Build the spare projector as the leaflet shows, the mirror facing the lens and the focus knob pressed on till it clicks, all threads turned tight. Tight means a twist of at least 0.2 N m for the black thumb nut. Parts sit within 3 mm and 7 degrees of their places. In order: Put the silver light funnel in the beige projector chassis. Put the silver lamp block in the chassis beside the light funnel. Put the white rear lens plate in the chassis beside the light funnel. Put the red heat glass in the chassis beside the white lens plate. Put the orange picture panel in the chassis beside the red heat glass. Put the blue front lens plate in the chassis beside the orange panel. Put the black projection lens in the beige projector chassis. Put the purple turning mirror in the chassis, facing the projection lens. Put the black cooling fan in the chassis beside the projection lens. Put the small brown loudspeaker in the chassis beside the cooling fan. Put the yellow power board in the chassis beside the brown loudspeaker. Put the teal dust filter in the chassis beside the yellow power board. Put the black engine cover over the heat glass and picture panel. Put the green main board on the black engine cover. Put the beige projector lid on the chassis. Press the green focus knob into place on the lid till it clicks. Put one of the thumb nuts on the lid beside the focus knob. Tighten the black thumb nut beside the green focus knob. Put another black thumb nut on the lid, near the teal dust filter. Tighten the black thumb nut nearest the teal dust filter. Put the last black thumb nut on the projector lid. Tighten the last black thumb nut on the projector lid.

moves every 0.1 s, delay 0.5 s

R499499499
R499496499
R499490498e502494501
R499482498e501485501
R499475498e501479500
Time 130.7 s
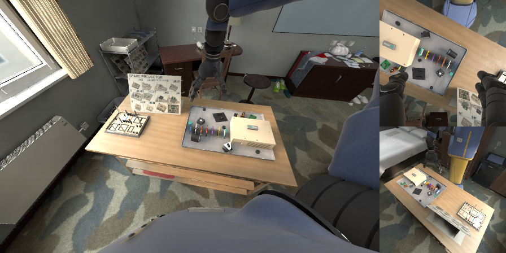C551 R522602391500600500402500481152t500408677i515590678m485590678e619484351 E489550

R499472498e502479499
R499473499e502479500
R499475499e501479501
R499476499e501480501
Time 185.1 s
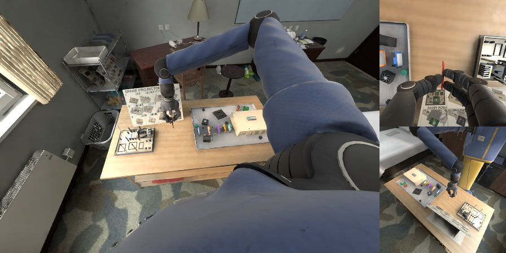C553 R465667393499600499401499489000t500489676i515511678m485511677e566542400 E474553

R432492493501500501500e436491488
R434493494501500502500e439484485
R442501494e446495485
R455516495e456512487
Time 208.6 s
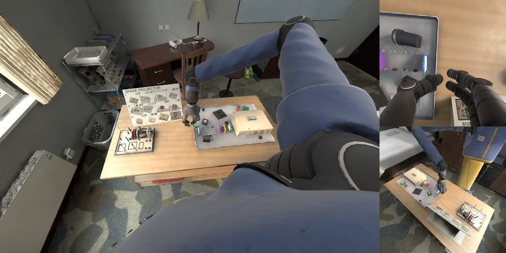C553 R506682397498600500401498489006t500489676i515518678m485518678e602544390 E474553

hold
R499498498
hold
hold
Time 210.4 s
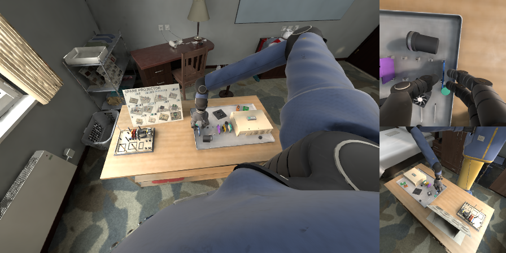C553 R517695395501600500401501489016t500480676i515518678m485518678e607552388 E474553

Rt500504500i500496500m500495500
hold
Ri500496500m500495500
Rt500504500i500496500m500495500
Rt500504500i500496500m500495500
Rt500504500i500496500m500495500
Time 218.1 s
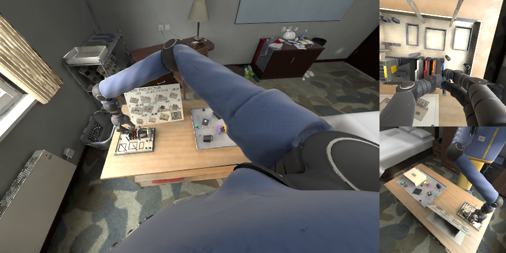C553 R385693388496600501401497486000t500488676i515510678m485509678e486560386 E474553

Rt500501500
Rt500499500i500504500m500504500
Rt500499500i500504500m500504500
Ri500504500m500504500
hold
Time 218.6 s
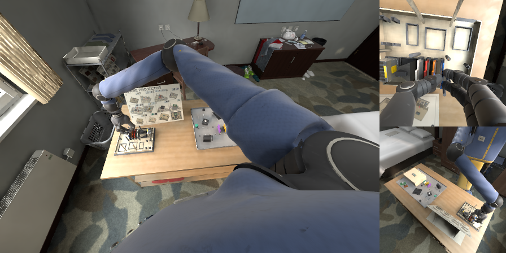C553 R385693388496600501401497486000t500488676i515510678m485509678e486560386 E474553

hold
hold
R500493499
R500485499e498489500
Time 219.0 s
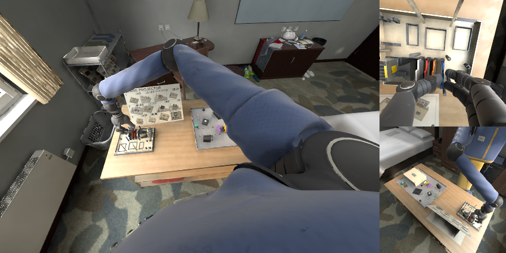C553 R385693388496600501401497486005t500488676i515516678m485515678e486560386 E474553

R499471498t500501500
R501459498
R508450498500498499500m500501500
R519451498500495499500
R536467497500490499500m500502500e532475513
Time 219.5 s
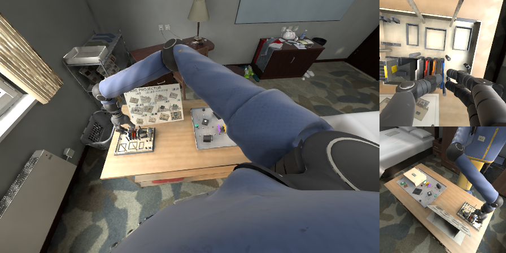C553 R385693388497600501401497486007t500488676i515518678m485517678e486559386 E474553

R553488496500486499500e545483517
R564503495499483499500e550489517
R566507495499482499500
R567508495500481498500i500501501
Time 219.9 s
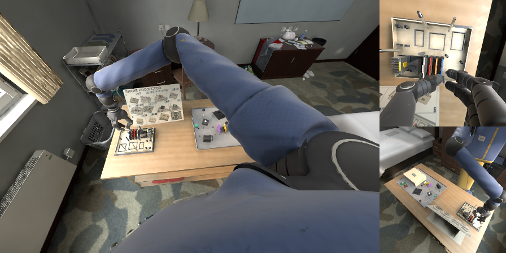C553 R387675387497600502401497484006t500488676i515518678m485517678e492546389 E474553

R567508494500481498500
R566508494500482499500e554495509
R567509494500482499500e555496507
R567508494499482498500e555496505
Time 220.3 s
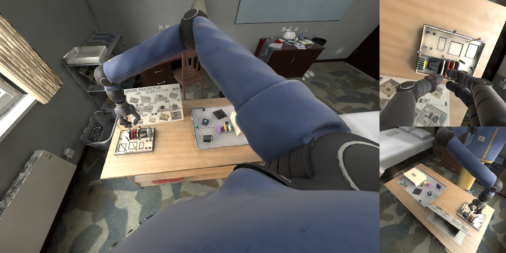C553 R406670386496600501405497468007t500489676i515518678m485518678e507539395 E474553

R567507495499482498500e554497502
R566508495500482499500e556498500
R566508494500482499500e558500498
R566507494500482499500e557500495
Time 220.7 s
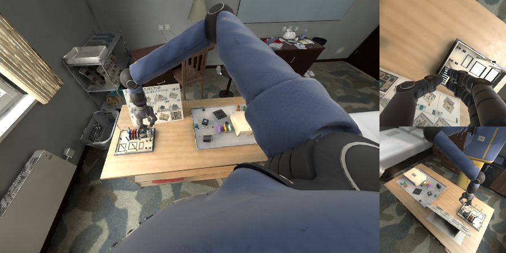C553 R436674384497600501419498441008t500489676i515519679m485519678e535536400 E474553

R566508494500482499500e558501492
R566507495500482499500e561503489
R566507494500482499500e561502487
R566508494500482499500
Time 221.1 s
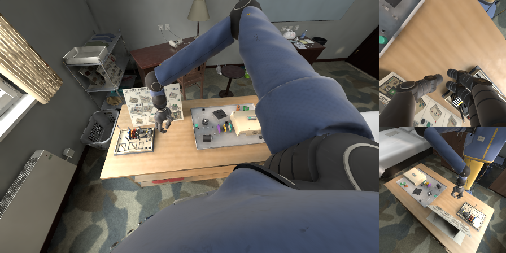C553 R464678381498600501437499422008t500488676i515519679m485519678e559535400 E474553

R564507495500482499500
R559507495500484498500
R551505495500486499500
R541505496500489499500e547515478
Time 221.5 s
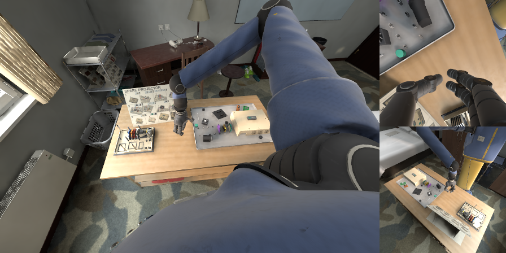C553 R488680380498600501457500410008t500488676i515519679m485519678e578534397 E474553

R532503496500491499500e544524478
R521501497500494499500e535521482
R513500498500496499500e522514488
R505500499
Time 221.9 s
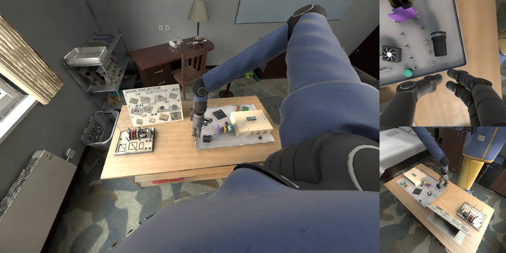C553 R514685378499600500481500402008t500488676i515519679m485519678e603537389 E474553

hold
R499498499
hold
hold
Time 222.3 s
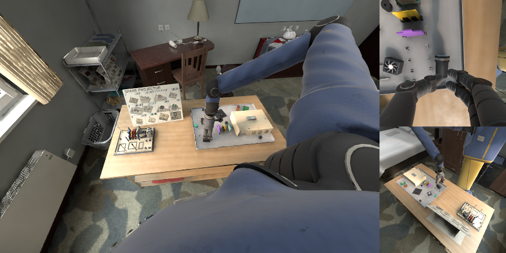C553 R528686377499600500494500400008t500488676i515519679m485519678e621543381 E474553

R500504500t500487501i500504500m500505500e504509498
R499510500t500478501i500513500m500513500e503515499
R498518501t500475501i500517500m500517500e502521499
R498524502501500500500t500483500e503526499
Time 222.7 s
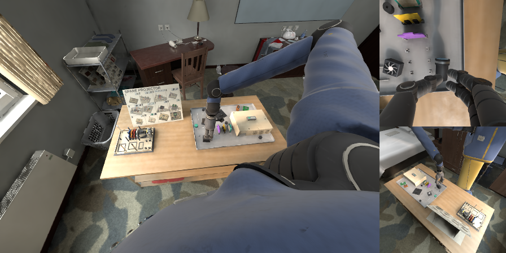C553 R530687377500600500496500400008t500488676i515519679m485519678e623545380 E474553

R499523501e505527497
R499518499e504521497
R499513498
R499508499
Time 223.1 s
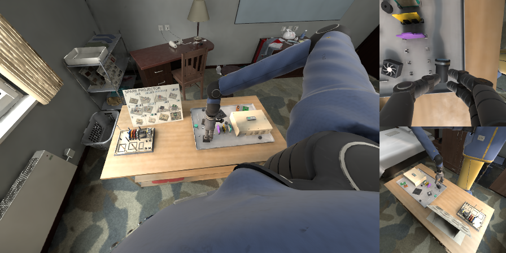C553 R530690377500600500496500400029t500474677i515525679m485526678e622550380 E474553

hold
hold
hold
hold
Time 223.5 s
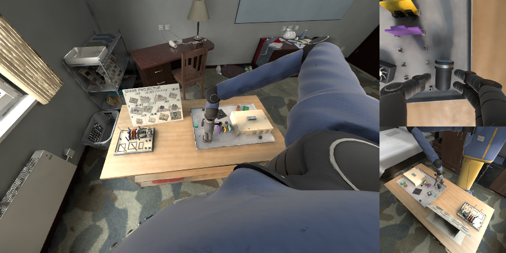C553 R530699378500600500496500400052t500462677i515536679m485536678e622558380 E474553

hold
Rt500506500i500494500m500494500
hold
Ri500494500
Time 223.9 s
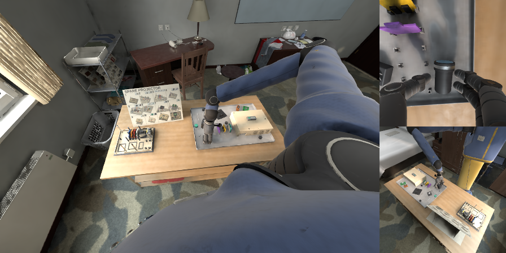C553 R530701378500600500496500400052t500462677i515536679m485536678e622559380 E474553

Rt500506500i500494500m500494500
Rt500506500i500493500m500499500
Rt500506500i500499500
R500499499t500503499i500496499m500497499
Rt500508497i500492497m500491498
Rt500513495i500487495m500487496
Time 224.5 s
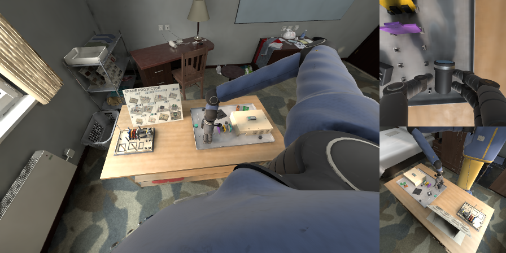C553 R530701378500600500496500400041t500467677i515531679m485531678e622559380 E474553

Rt500515495i500486496m500487497
R500494498
R500487498
R495479498500501500500
R487473498500503500500
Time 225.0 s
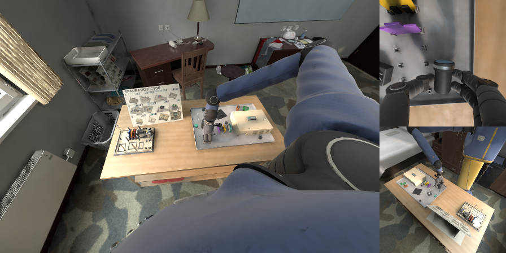C553 R530701378500600500496500400035t500471677i515529679m485529678e622559380 E474553

R473474497500507500500e482489512
R456480494500511500500e461492522
R443485493500515499500e445497529
R434486493500517499500e436499530
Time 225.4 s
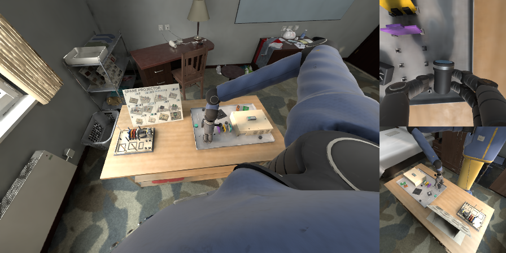C553 R530699378500600500496500400034t500471677i515528678m485528678e623558379 E474553

R431486492500518500500e434501526
R430485491500518501500e434498522
R432485490500518501500
R431485492500518501500
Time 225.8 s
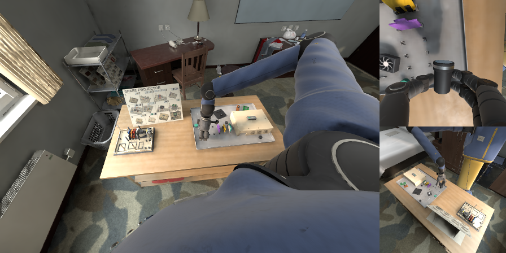C553 R516689377499600501484501401034t500471677i515528678m485528678e608553388 E474553

R432485491500518500500e435501511
R431485492500518500500e435498508
R431485491500518501500e436498504
R432486492500518501500e437499501
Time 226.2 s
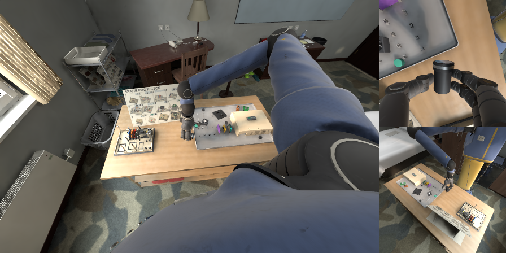C553 R489684374500600501459500409034t500471677i515528678m485528678e580553398 E474553

R432485492500518501500
R433486491500517501500
R434485492501517501500
R433485491500517500500
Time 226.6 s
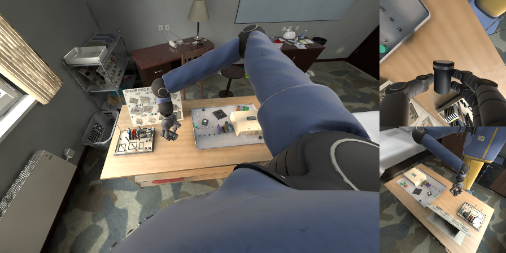C553 R460678371500600500437500423034t500471677i515528678m485528678e552552401 E474553

R432486491500518500500
R431486491501518501500
R432486491501518501500
R432485491501518501500
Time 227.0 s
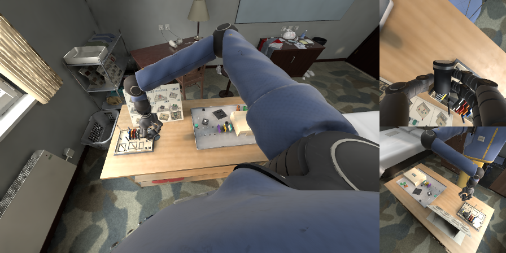C553 R436673369500600500421500439034t500471677i515528678m485528678e532552401 E474553

R436490492501517501500
R444501493501514501500
R458517495501511501500
R477532497501506501500
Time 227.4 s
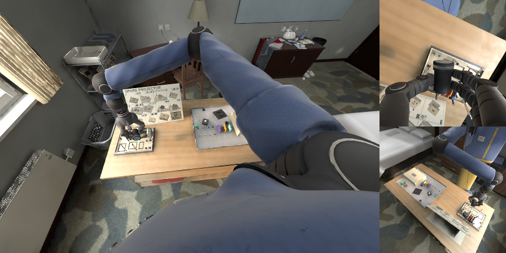C553 R408668366500600500408500461034t500471677i515528678m485528678e507553395 E474553

R492543499
R499547501e478473489
R501545500500500501500e478470489
R501538502
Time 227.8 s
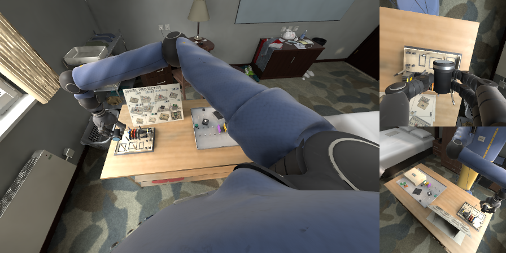C553 R380666363500600500401500486034t500471677i515528678m485528678e481557384 E474553

R503533499
R502520501
R502510501
R501503500
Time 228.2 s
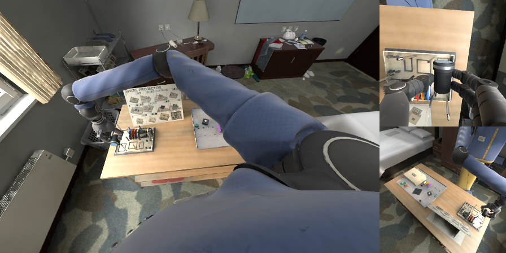C553 R375682362500600500400500490034t500471677i515528678m485528678e476560380 E474553

hold
hold
hold
R500499499
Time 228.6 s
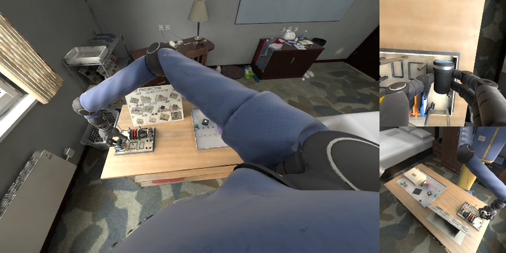C553 R376696363500600500400500490034t500471677i515528678m485528678e472561378 E474553

hold
hold
hold
R500500497501500499500
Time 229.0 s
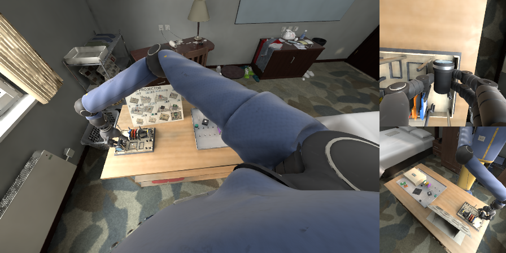C553 R376697363499600500401499490034t500471677i515528678m485528678e472561378 E474553

R499503496
R499505496501500499500
R500505498
R500505498
R500504499
R500502499
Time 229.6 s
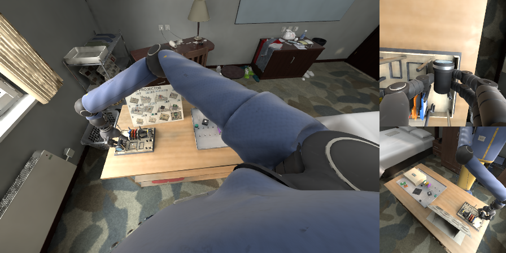C553 R376697363500600501401500490034t500471677i515528678m485528678e471562378 E474553

hold
hold
hold
hold
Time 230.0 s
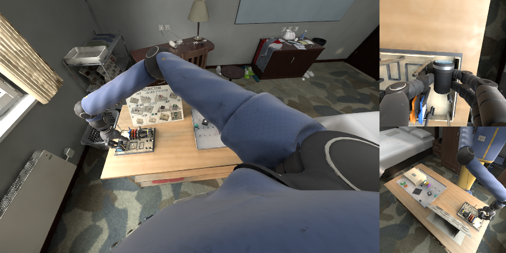C553 R376700362500600501401501490034t500471677i515528678m485528678e470564377 E474553

Rt500508498i500494499m500494499
Rt500499500i500499500m500499500
Rt500498500i500501500m500501500
Rt500497500i500503500m500503500
Rt500497500i500504500m500504500
Rt500497500i500504500m500504500
R500499498
hold
Rt500499500
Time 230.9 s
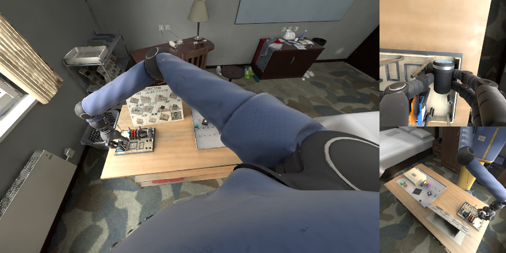C553 R376700363500600501401501490037t500469677i515529679m485529679e470564377 E474553

hold
R499495499
R499489499
R500479499
